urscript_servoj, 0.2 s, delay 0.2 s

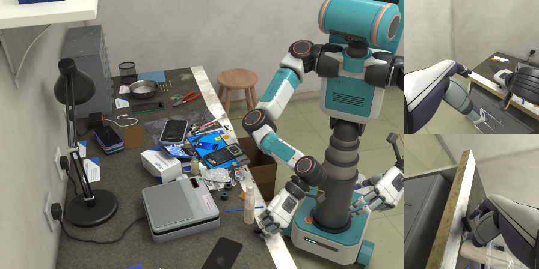R joints 70 11 -66 75 7 -89 26, 701 -71 21, 15 -61 -78, 97 23 0, 16, tips 15 23 122, 15 72 123, 7 37 87, -8 31 78, -18 32 70. L joints 76 64 -67 113 66 -37 74, 599 146 153, 12 -71 -69, -99 -10 -7, 93, tips 15 10 122, 24 -103 119, 7 -105 123, -9 -32 79, -18 -32 71. Torso joints 261. Camera 1482 228 909, -70 -45 -55, -51 86 -5
servoj([1.2293, 0.1974, -1.1575, 1.3161, 0.1212, -1.5517, 0.4479]) # right
rq_move(211) # right
set_thumb([0.015, 0.023, 0.122]) # right
set_index([0.015, 0.072, 0.123]) # right
set_middle([0.007, 0.037, 0.087]) # right
set_ring([-0.008, 0.031, 0.078]) # right
set_little([-0.018, 0.032, 0.070]) # right
servoj([1.3210, 1.1196, -1.1780, 1.9789, 1.1561, -0.6518, 1.2956]) # left
rq_move(0) # left
set_thumb([0.015, 0.010, 0.122]) # left
set_index([0.024, -0.103, 0.119]) # left
set_middle([0.007, -0.105, 0.123]) # left
set_ring([-0.009, -0.032, 0.079]) # left
set_little([-0.018, -0.032, 0.071]) # left
set_torso([0.261])

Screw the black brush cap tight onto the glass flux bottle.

servoj([1.2150, 0.1948, -1.1626, 1.3032, 0.1092, -1.5335, 0.4575]) # right
rq_move(215) # right
set_thumb([0.015, 0.025, 0.122]) # right
set_index([0.015, 0.071, 0.123]) # right
set_little([-0.018, 0.032, 0.071]) # right
servoj([1.3212, 1.1183, -1.1782, 1.9772, 1.1568, -0.6517, 1.2945]) # left
set_ring([-0.009, -0.031, 0.078]) # left
set_little([-0.018, -0.033, 0.071]) # left
